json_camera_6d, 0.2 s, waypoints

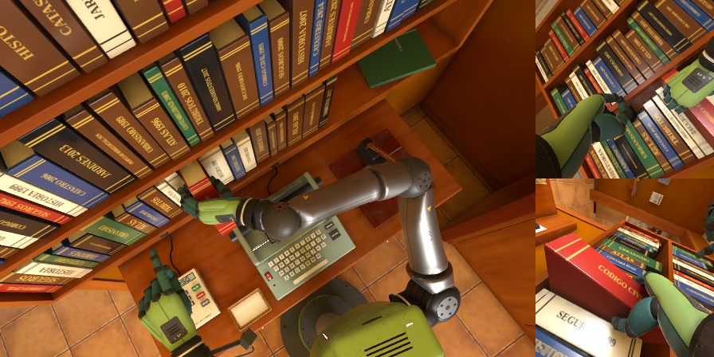R -150 20 824, -48 -66 59, -84 54 -7, 40, tips 18 20 124, 21 75 125, 4 74 125, -13 73 122, -28 85 109. L -206 193 714, -40 -47 79, 36 71 60, 0, tips 33 -78 95, 29 -110 122, 5 -40 64, -10 -38 59, -22 -37 55. Camera 2252, -6 -31 -95
{"right": {"position": [-0.150, 0.020, 0.824], "rotation": [0.271, 0.525, 0.807, -0.836, 0.543, -0.073], "gripper": 0.040, "thumb": [0.018, 0.020, 0.124], "index": [0.021, 0.075, 0.125], "middle": [0.004, 0.074, 0.125], "ring": [-0.013, 0.073, 0.122], "little": [-0.028, 0.085, 0.109]}, "left": {"position": [-0.206, 0.193, 0.714], "rotation": [0.843, -0.525, 0.121, 0.357, 0.713, 0.603], "gripper": 0.000, "thumb": [0.033, -0.078, 0.095], "index": [0.029, -0.110, 0.122], "middle": [0.005, -0.040, 0.064], "ring": [-0.010, -0.038, 0.059], "little": [-0.022, -0.037, 0.055]}}

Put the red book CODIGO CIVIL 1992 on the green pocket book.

{"right": {"position": [-0.141, 0.030, 0.809], "rotation": [0.326, 0.611, 0.721, -0.838, 0.540, -0.079], "gripper": 0.025, "thumb": [0.016, 0.048, 0.115], "index": [0.020, 0.058, 0.121], "middle": [0.004, 0.065, 0.123], "ring": [-0.012, 0.070, 0.121], "little": [-0.028, 0.085, 0.109]}, "left": {"position": [-0.205, 0.193, 0.713], "rotation": [0.843, -0.524, 0.121, 0.356, 0.713, 0.604], "gripper": 0.000, "thumb": [0.033, -0.078, 0.094], "index": [0.029, -0.110, 0.122], "middle": [0.005, -0.040, 0.064], "ring": [-0.009, -0.038, 0.058], "little": [-0.021, -0.037, 0.055]}}
